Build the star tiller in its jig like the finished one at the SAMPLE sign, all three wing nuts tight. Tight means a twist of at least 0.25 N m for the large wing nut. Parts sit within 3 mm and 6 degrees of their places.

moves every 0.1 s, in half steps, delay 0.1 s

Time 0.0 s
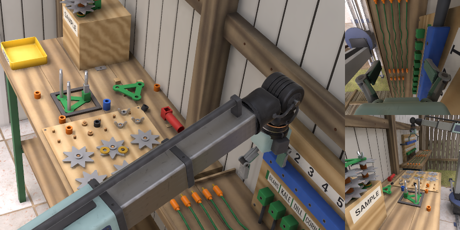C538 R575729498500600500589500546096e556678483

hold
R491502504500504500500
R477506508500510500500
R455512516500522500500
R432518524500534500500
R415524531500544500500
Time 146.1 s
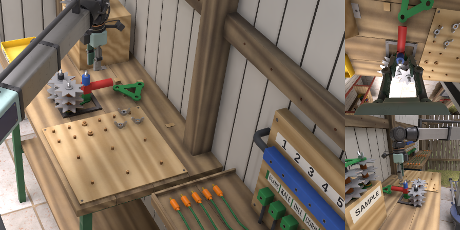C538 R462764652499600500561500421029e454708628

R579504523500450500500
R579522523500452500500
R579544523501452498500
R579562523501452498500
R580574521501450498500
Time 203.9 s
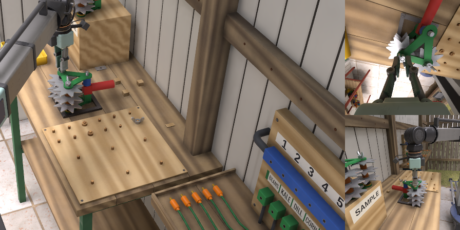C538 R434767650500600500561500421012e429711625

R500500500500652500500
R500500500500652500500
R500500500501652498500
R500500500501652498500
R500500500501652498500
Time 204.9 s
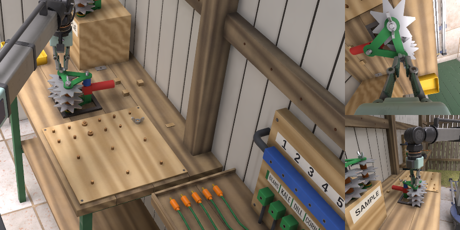C538 R434767650500600500401500489013e429711625

hold
hold
R500500500500492500500
R500500500500450500500
R500500500500402500500
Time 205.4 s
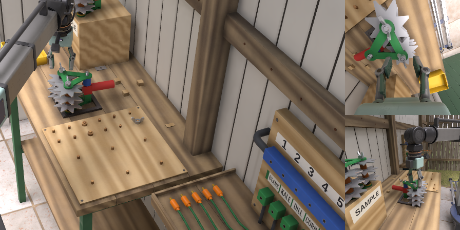C538 R434767650500600500400500497050e429711625

R500500500500366500500
R500500500500350500500
R500500500500346500500
R500500500500344500500
R500500500500344500500
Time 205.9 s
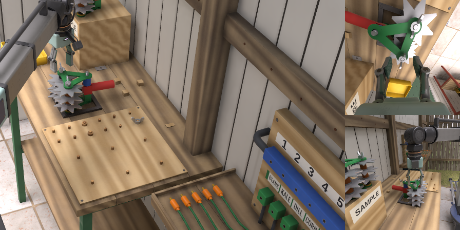C538 R434767650500600500438500422050e429711625

R500500500500344500500
R500500500500346500500
R500500500500346500500
R500500500500346500500
R500500500498344499500
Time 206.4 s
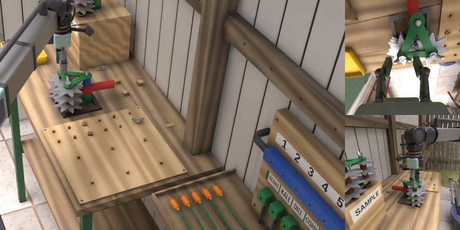C538 R434767650500600500543500410050e429711625

R500500500498344499500
R500500500500344500500
R500500500500344500500
R500500500500346500500
R500500500500346500500
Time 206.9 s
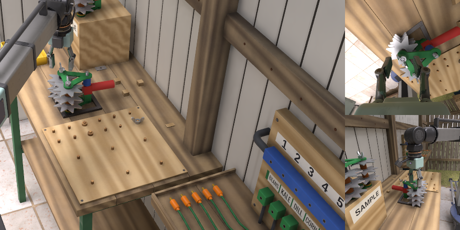C538 R434767650500600500600500500050e429711625

R500500500500346500500
R500500500500344500500
R500500500500344500500
R500500500500344500500
R500500500498344499500
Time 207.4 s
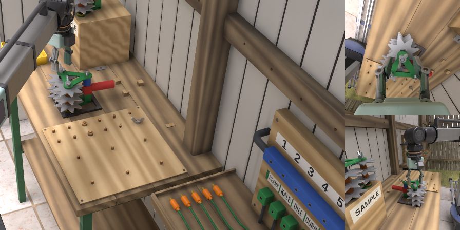C538 R434767650500600500543500590050e429711625

R500500500498344499500
R500500500500346500500
R500500500500346500500
R500500500500354500461
R500500500500394500500
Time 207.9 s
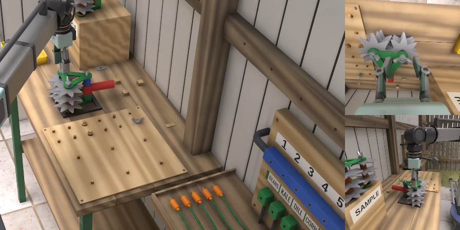C538 R434767650500600500437500578050e429711625

R500500500500442500500
hold
hold
hold
hold
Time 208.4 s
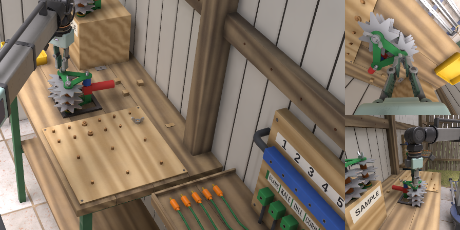C538 R434767650500600500409500541011e429711625

hold
R500500500500550500500
R500500500500600500500
R500500500500640500500
R500500500500650500500
R500500500500654500500
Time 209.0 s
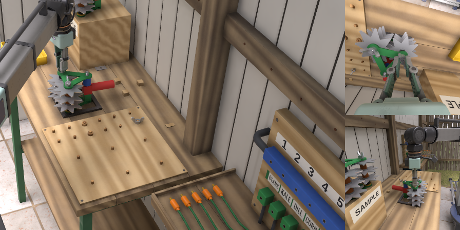C538 R434767650500600500444500583012e429711625

R500500500500656500500
R500500500500656500500
R500500500500656500500
R500500500500656500500
R500500500501656498500
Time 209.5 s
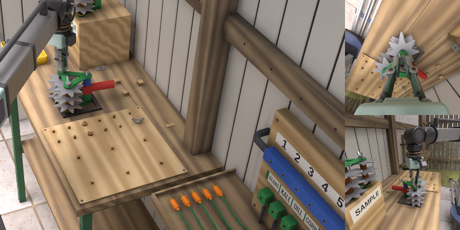C538 R434767650500600500550500587012e429711625

R500500500501656498500
R500500500500656500500
R500500500500656500500
R500500500500656500500
R500500500500654500500
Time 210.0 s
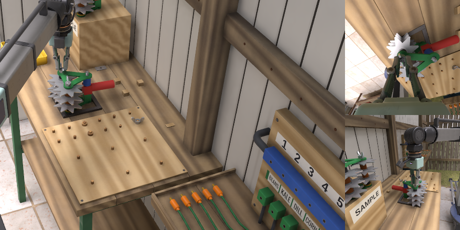C538 R434767650500600500600500492012e429711625

R500500500500654500500
R500500500500656500500
R500500500500656500500
R500500500501656498500
R500500500501656498500
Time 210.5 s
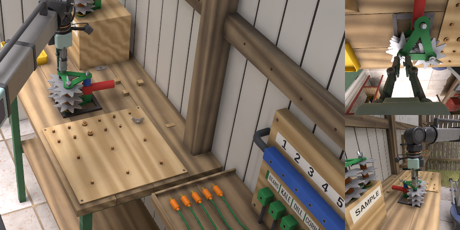C538 R434767650500600499537499407012e429711626

R500500500501656498500
R500500500502656501500
R500500500502656501500
R500500500502656501500
R500500500500656500500
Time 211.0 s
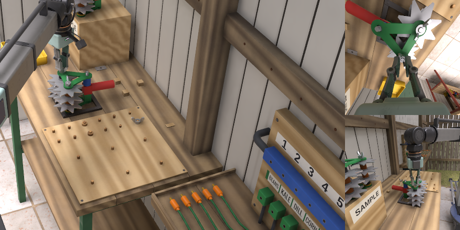C538 R434767650500600500432500427012e429711625

R500500500500646500539
R500500500500606500500
hold
hold
hold
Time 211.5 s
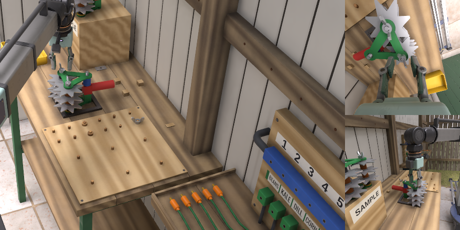C538 R434767650500600500400500497050e429711625

hold
R500500500500492500500
R500500500500450500500
R500500500500402500500
R500500500500366500500
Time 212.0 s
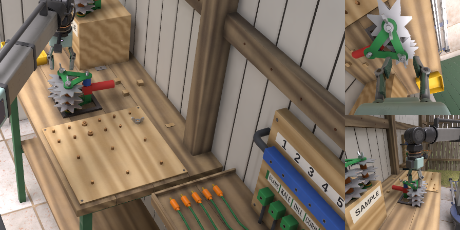C538 R434767650500600500401500484051e429711625

R500500500500350500500
R500500500500346500500
R500500500500346500500
R500500500500346500500
R500500500500344500500
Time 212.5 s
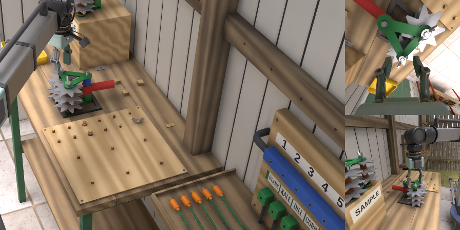C538 R434767650500600500467500406051e429711625

R500500500500344500500
R500500500500344500500
R500500500500346500500
R500500500500346500500
R500500500498344499500
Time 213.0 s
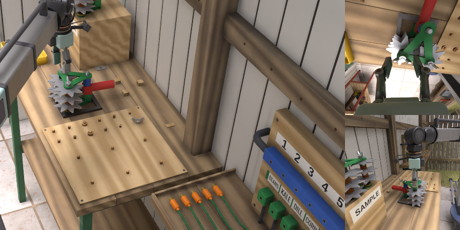C538 R434767650500600500571500429051e429711625

R500500500498344499500
R500500500500344500500
R500500500500344500500
R500500500500346500500
R500500500500346500500
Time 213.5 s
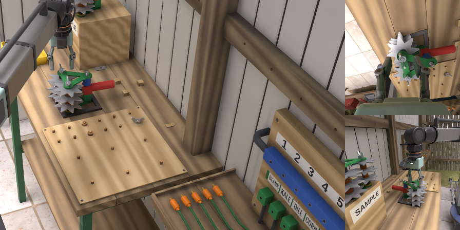C538 R434767650500600500594500533051e429711625

R500500500500346500500
R500500500500344500500
R500500500500344500500
R500500500500344500500
R500500500500344500500
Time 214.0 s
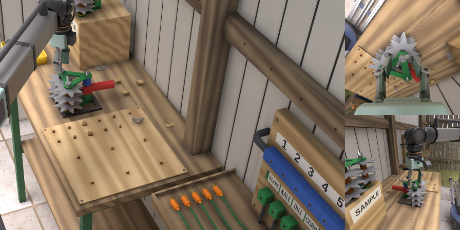C538 R434767650500600500511500599051e429711625

R500500500500344500500
R500500500500346500500
R500500500500354500461
R500500500500394500500
hold
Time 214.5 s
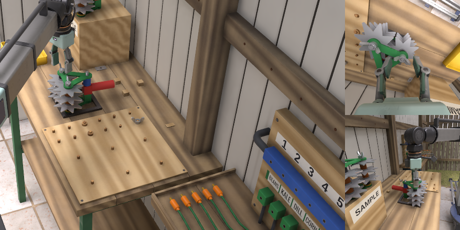C538 R434767650500600500417500555045e429711625

hold
hold
hold
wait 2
R500500500500550500500
R500500500500600500500
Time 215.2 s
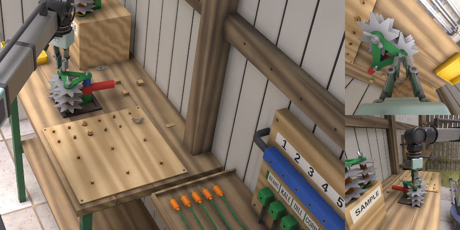C538 R434767650500600500409500542012e429711625

R500500500500638500500
R500500500500650500500
R500500500500654500500
R500500500500656500500
R500500500500656500500
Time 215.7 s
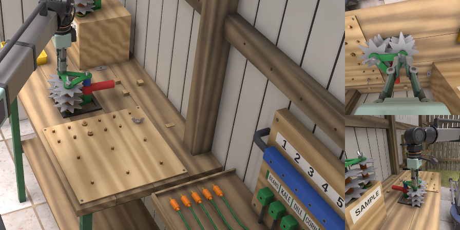C538 R434767650500600500474500596012e429711625

R500500500500656500500
R500500500500656500500
R500500500500656500500
R500500500500656500500
R500500500500656500500
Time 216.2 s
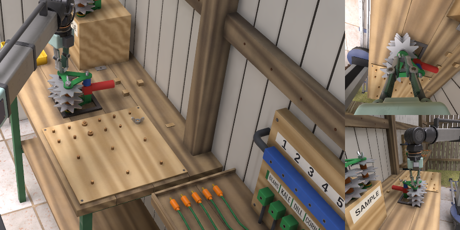C538 R434768650500600500576500565012e429711625

R500500500500656500500
R500500500500656500500
R500500500500654500500
R500500500500654500500
R500500500500656500500
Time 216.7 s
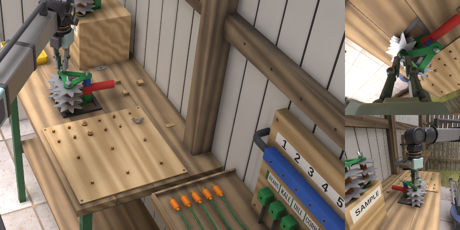C538 R434768650500600500592500460012e429712625

R500500500500656500500
R500500500500656500500
R500498500500656500500
R500498500501656498500
R500498500501656498500
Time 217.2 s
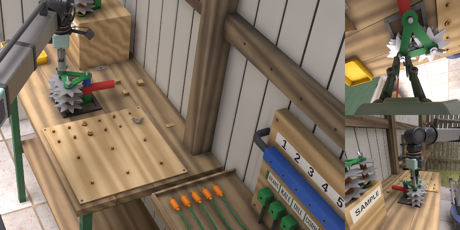C538 R434768650500600500504500400012e429712625

R500500500501656498500
R500500500502656501500
R500500500502656501500
R500500500500646500538
R500500500500606500500
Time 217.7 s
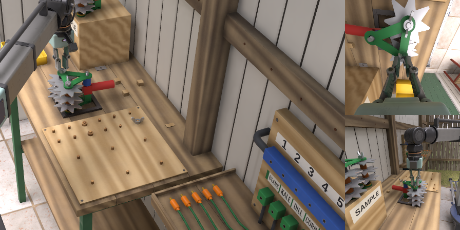C538 R434768650500600500411500454012e429712625

hold
hold
hold
hold
R500500500500492500500
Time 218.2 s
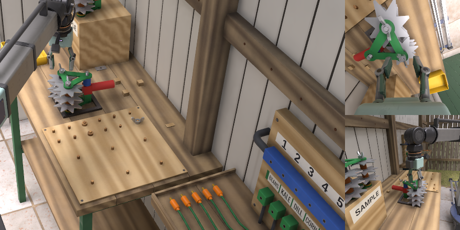C538 R434768650500600500400500498050e429712625

R500500500500450500500
R500500500500402500500
R500500500500366500500
R500500500500350500500
R500500500500346500500
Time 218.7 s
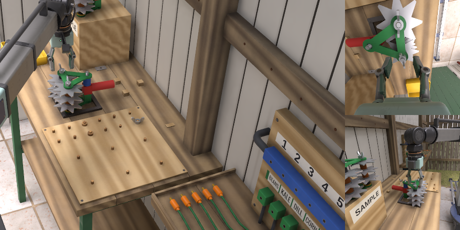C538 R434768650500600500410500456050e429712625

R500500500500346500500
R500500500500346500500
R500500500500344500500
R500500500500344500500
R500500500498344499500
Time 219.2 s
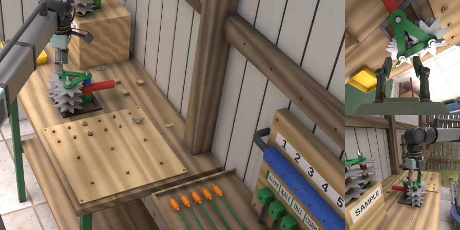C538 R434768650500600500500500400050e429712625

R500500500498346499500
R500500500500346500500
R500500500500344500500
R500500500500344500500
R500500500500344500500
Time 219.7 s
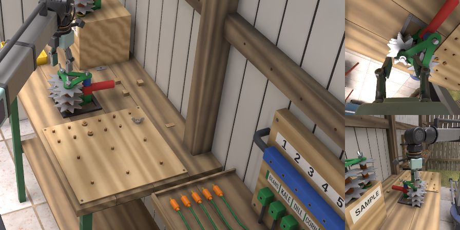C538 R434768650500600500590500457050e429712625

R500500500500344500500
R500500500500346500500
R500500500498346499500
R500500500498346499500
R500500500498344499500
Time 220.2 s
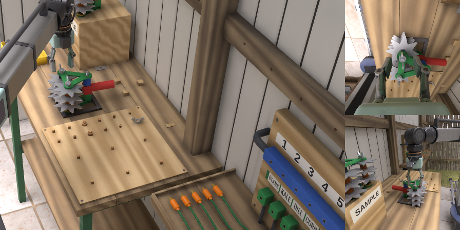C538 R434768650500600500578500562050e429712625

R500500500500344500500
R500500500500344500500
R500500500500344500500
R500500500500344500500
R500500500500346500500
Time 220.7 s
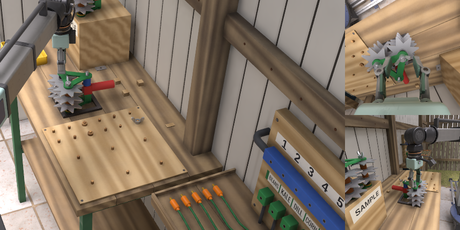C538 R434768650500600500477500597050e429712625

R500500500500354500461
R500500500500394500500
hold
hold
hold
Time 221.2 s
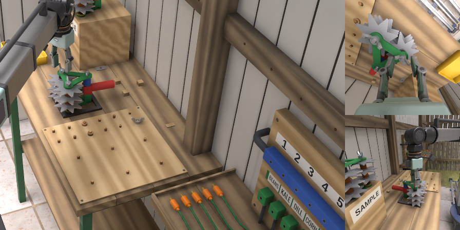C538 R434768650500600500410500543031e429712625

hold
hold
hold
R500500500500548500500
R500500500500598500500
R500500500500636500500
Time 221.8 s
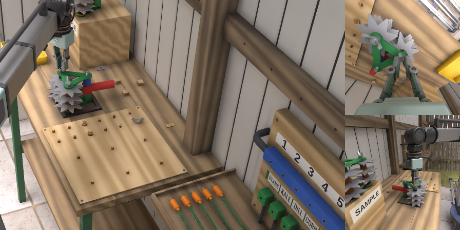C538 R434768650500600500415500553012e429712625

R500500500500648500500
R500500500500652500500
R500500500500644500539
R500500500500604500500
R500500500500556500500
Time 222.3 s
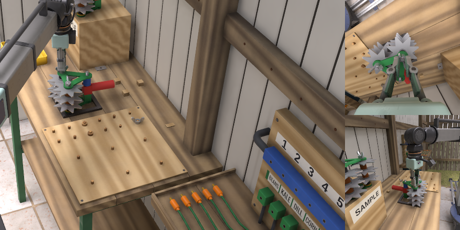C538 R434768650500600500502500600012e429712625

hold
hold
hold
R500500500500508500500
R500502500500548500500
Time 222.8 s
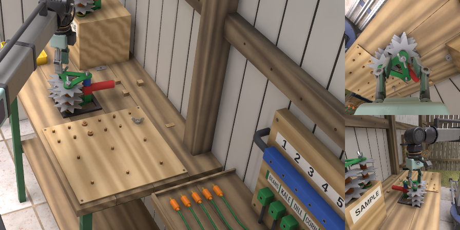C538 R434768650500600500518500598051e429712625

R500504500500588500472
R500504500500582500500
R500502500500550500500
hold
hold
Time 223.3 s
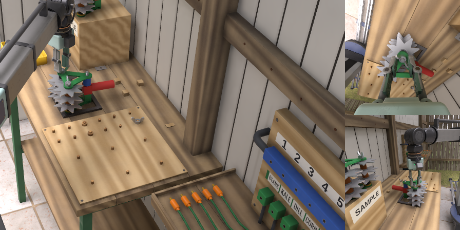C538 R434768650500600500557500582023e429712625

hold
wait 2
R500502500500518500500
R500502500500538500500
R500500500500560500500
R500500500500572500500
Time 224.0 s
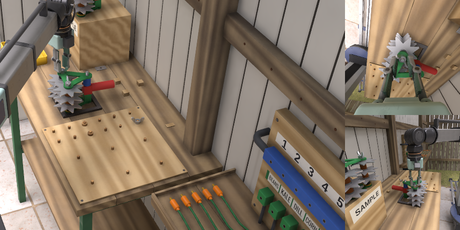C538 R434768650500600500567500574023e429712625

R500500500500582500500
R500500500500582500500
R500500500500570500500
R500500500500552500500
R500500500500540500500
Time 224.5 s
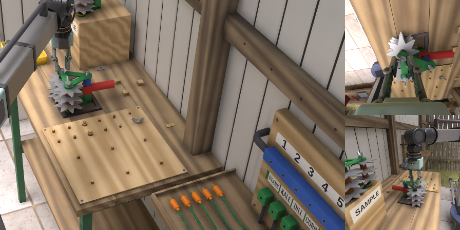C538 R434768650500600500596500529024e429712625

R500500500500534500500
R500500500500534500500
R500500500500532500500
R500500500500534500500
R500500500500532500500
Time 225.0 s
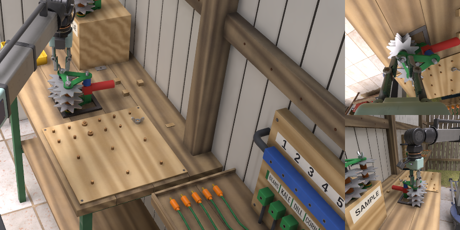C538 R434768650500600500600500505024e429712625

R500500500500526500500
R500500500500520500500
R500500500500516500500
R500500500500514500500
R500500500500514500500
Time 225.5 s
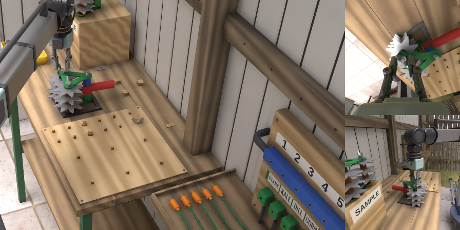C538 R434768650500600500599500490025e429712625

R500500500500514500500
R500500500500514500500
R500500500500514500500
R500500500500514500500
R500500500500514500500
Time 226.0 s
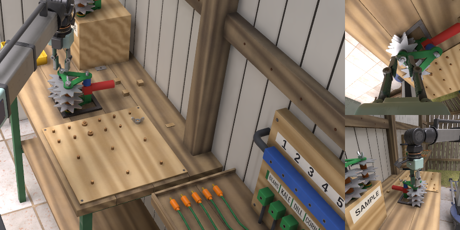C538 R434768650500600500598500482025e429712625

R500500500500514500500
R500500500500514500500
R500500500500514500500
R500500500500514500500
R500500500500514500500
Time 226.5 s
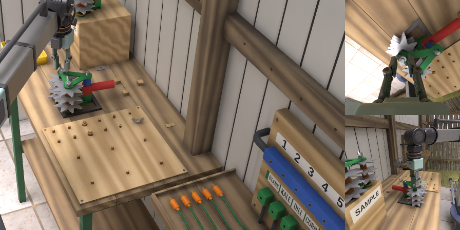C538 R434768650500600500597500475025e429712625

R500500500500516500500
R500500500500516500500
R500500500500516500500
R500500500500514500500
R500500500500514500500
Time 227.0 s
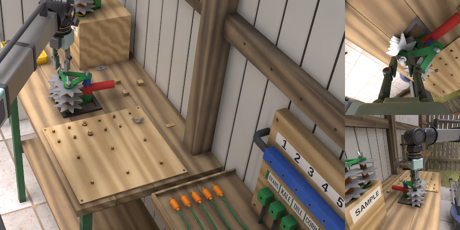C538 R434768650500600500595500467025e429712625

R500500500500500500500
hold
hold
hold
hold
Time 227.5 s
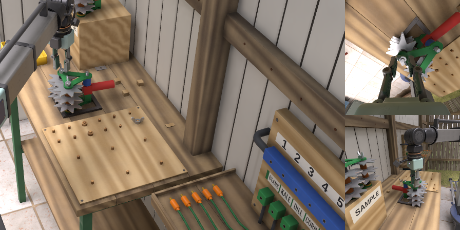C538 R434768650500600500595500467026e429712625

R500500500500468500505
R500498500500446500500
R500484500500474500500
R504470497500524500500
R521464491500540500500
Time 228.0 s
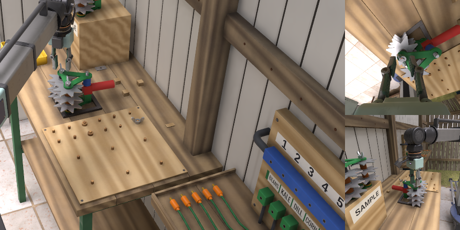C538 R434767650500600500599500484031e429712625

R542468482500524500525
R575480468500498500500
R599490457500484500500
R617498450500476500500
R623502447500474500500
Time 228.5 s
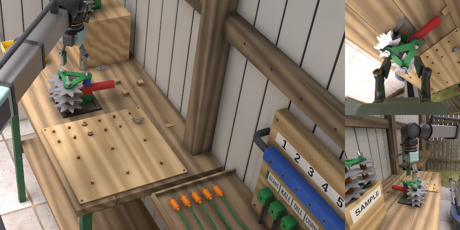C538 R447762644500600500597500476056e438707621

R624512445500474500500
R623522447500474500500
R620540448500476500500
R616554452498476499500
R611564452498476499500
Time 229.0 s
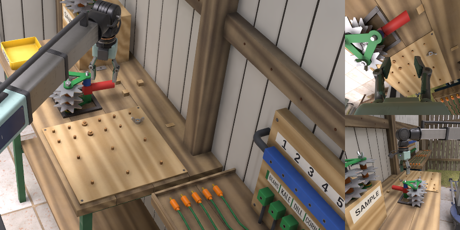C538 R473766633499600500600501494056e461709611

R608568453499478497500
R606570453501478498500
R599566457501480498500
R580554467500484500500
R557538475500488500500
